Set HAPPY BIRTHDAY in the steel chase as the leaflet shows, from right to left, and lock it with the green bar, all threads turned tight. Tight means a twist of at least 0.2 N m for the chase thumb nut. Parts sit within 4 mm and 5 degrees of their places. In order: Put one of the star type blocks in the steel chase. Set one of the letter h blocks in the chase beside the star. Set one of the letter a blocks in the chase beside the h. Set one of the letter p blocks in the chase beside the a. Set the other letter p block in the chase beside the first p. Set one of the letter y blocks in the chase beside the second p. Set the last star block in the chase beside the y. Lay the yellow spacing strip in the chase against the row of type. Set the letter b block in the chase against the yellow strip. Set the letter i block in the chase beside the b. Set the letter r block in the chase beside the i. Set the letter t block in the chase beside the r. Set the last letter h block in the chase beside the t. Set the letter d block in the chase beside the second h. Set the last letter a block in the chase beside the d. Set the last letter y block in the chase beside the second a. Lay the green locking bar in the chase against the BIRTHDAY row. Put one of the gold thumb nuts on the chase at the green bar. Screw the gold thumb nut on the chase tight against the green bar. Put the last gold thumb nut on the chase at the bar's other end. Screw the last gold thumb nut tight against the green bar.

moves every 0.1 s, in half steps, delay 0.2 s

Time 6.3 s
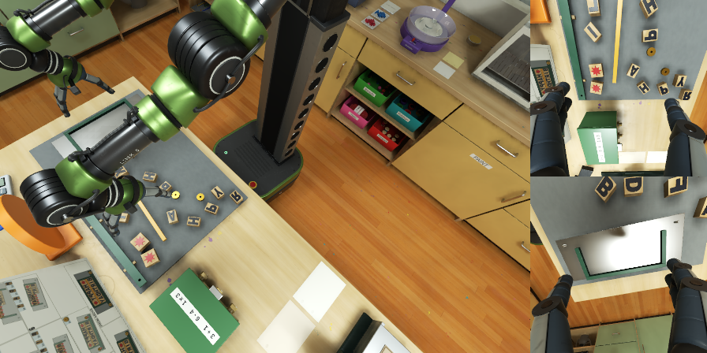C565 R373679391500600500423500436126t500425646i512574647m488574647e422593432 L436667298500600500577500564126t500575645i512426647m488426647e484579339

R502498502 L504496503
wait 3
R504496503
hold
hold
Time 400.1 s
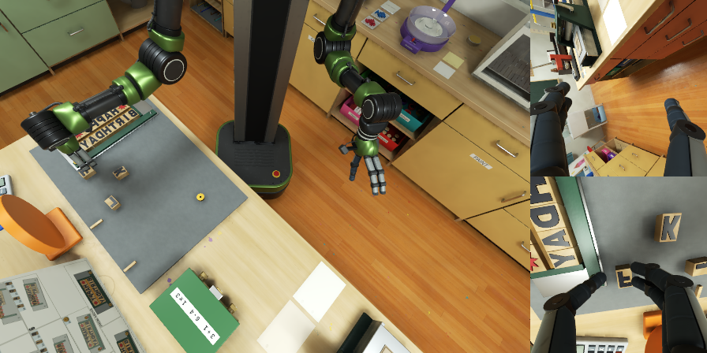C565 R373703349504600495570494429034t500474645i512525646m488525647e440645404 L593676329516562423489579561126t500575645i512426647m488426647e570650443

R617500467504508503500
R609500472502508500500
R590500477500508498500
R570500483500506498500
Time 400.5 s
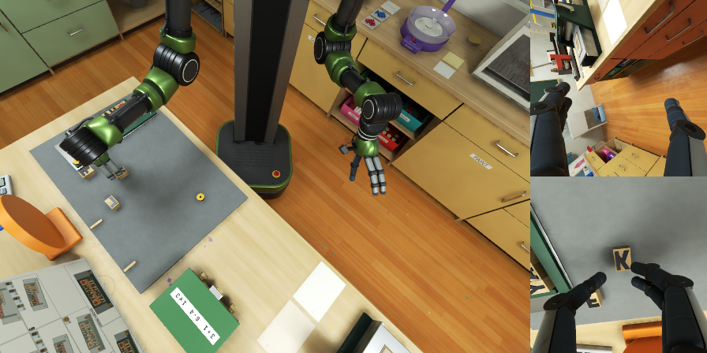C565 R394703343499600500566500425034t500474645i512525646m488525647e448647406 L593676329516562423489579561126t500575645i512426647m488426647e570650443

R541500489
R520498495
hold
hold
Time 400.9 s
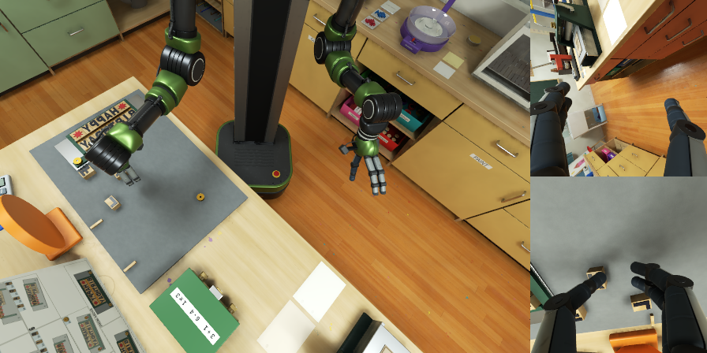C565 R407704340499600500563501422034t500474645i512525646m488525647e452647406 L593676329516562423489579561126t500575645i512426647m488426647e570650443

hold
R500494502 L500494502
R500482502e500482498 L500482502e500484498
R500464502e500464498 L500464502e500466498
R500446502e500450498 L502446502e500450498
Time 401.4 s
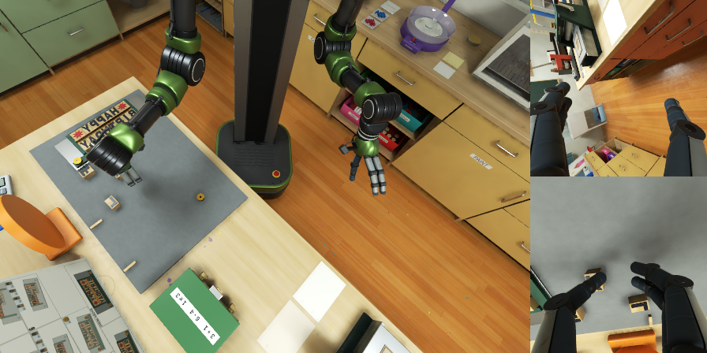C565 R408703339500600500563500422034t500474645i512525646m488525647e452647406 L593676329516562423489579561126t500575645i512426647m488426647e570650443

R500436502e500446498 L502436502e501448496
R500438502e500446498 L500438502e501448496
R500442502e500446498 L500442502e501448496
R500448502e500446498 L500448502e500448498
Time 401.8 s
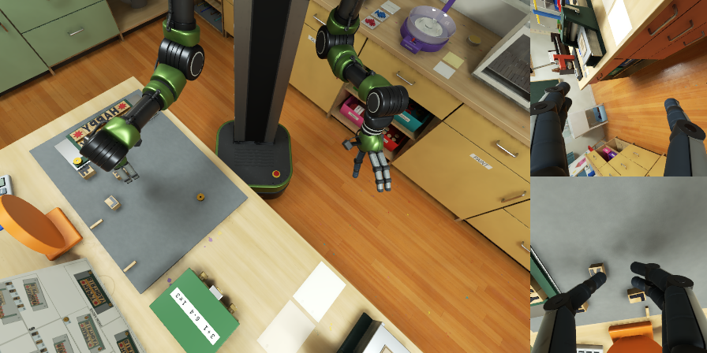C565 R408696339500600500563500422034t500474645i512525646m488525647e452640406 L593668329516562423489579561126t500575645i512426647m488426647e570643443

R500456502e500446498 L500456502e500448502
R500472502e500460498 L500474502e500460502
hold
hold
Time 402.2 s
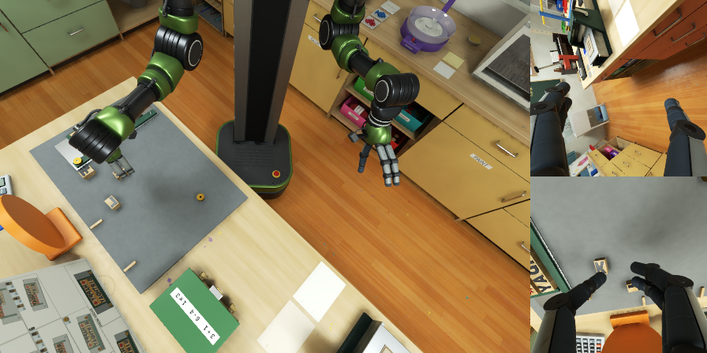C565 R408686339500600500563500422034t500474645i512525646m488525647e452631406 L593658329516562423489579561126t500575645i512426647m488426647e570634442

hold
hold
hold
B501505500
B504516500
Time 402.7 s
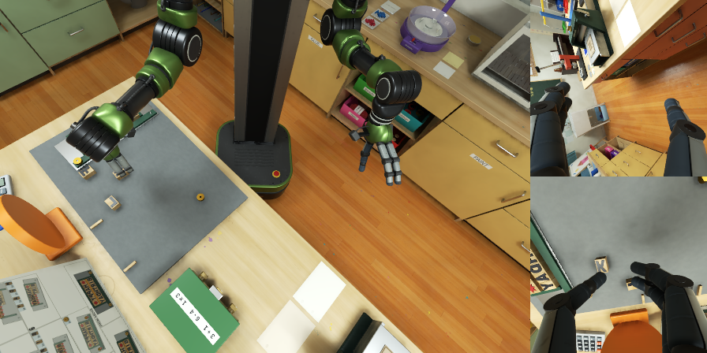C565 R407685339500600500563500422034t500474645i512525646m488525647e452629406 L593657329516562423489579561126t500575645i512426647m488426647e570632443

L504498501 B508530500
B512542500
R514494498 B514552500
B516558500
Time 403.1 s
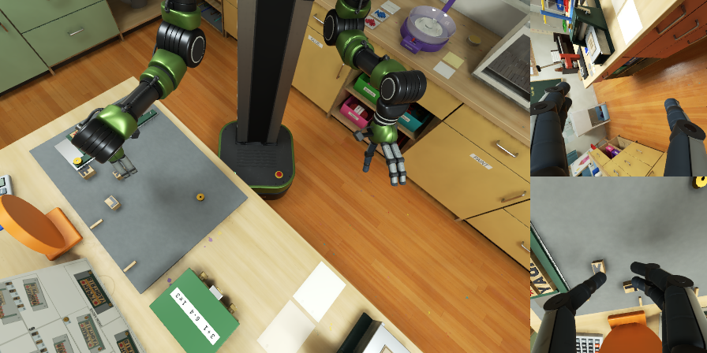C565 R412685338500600500563500422034t500474645i512525646m488525647e458629404 L598656328516562423490579561126t500575645i512426647m488426647e576632441

B516562500
B516561500
B515557500
B514550500
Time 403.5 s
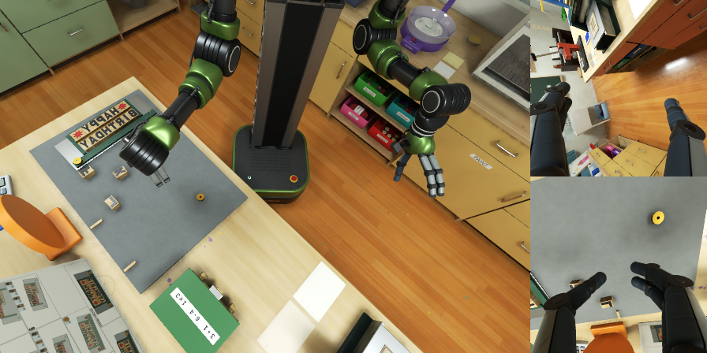C565 R438685332499600500563500423034t500474645i512525646m488525647e482629398 L624657321516562423489578561126t500575645i512426647m488426647e600632435

B511542500
B508530500
B504516500
hold
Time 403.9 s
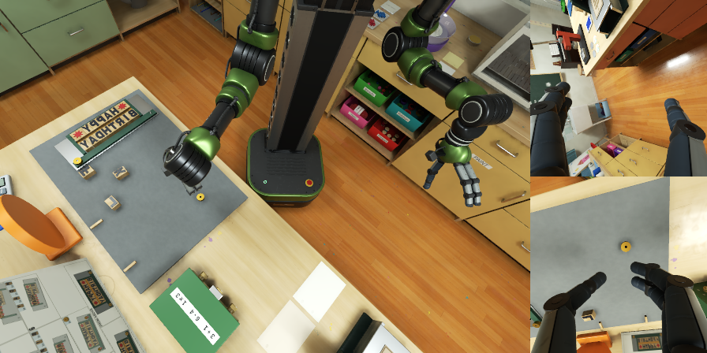C565 R460685327499600500563500422034t500474645i512525646m488525647e504629393 L646657316515562423489578561126t500575645i512426647m488426647e622632430

hold
hold
hold
hold
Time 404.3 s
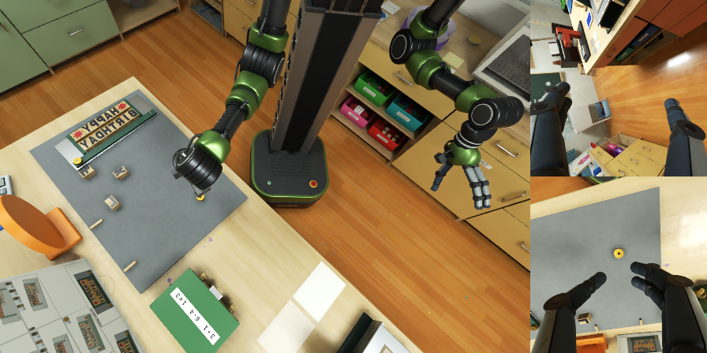C565 R464685326500600500563500422034t500474645i512525646m488525647e508629392 L649657316515562423489579561126t500575645i512426647m488426647e626632430

hold
hold
hold
hold
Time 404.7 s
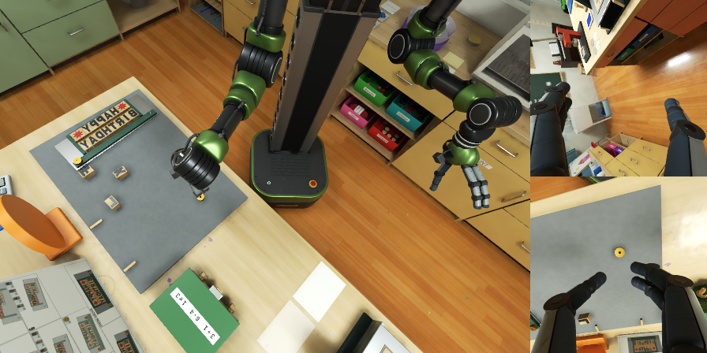C565 R464685326500600500563500422034t500474645i512525646m488525647e508629392 L649657315516562423489579561126t500575645i512426647m488426647e626632429

R498518502
R502540502
R504564501
R506578501
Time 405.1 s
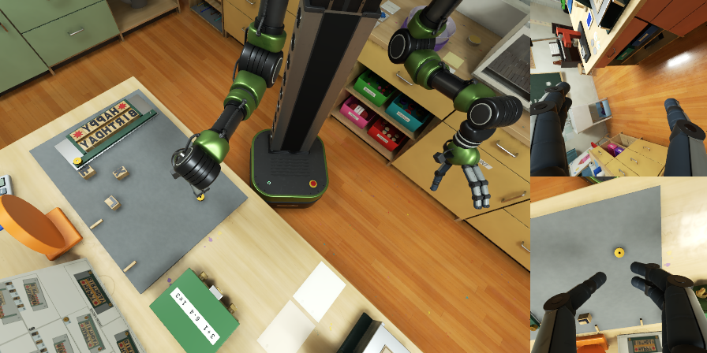C565 R464685326500600500563500422034t500474645i512525646m488525647e508629392 L649657316516562423489579561126t500575645i512426647m488426647e626632429

R504574501
R502560502
R502536502
hold
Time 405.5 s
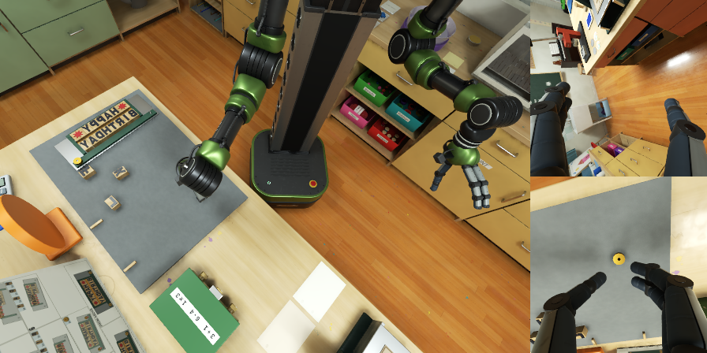C565 R464698326500600500563500422034t500474645i512525646m488525647e508628391 L649657315516562423489579561126t500575645i512426647m488426647e626632429

hold
hold
R498512502
R498526502
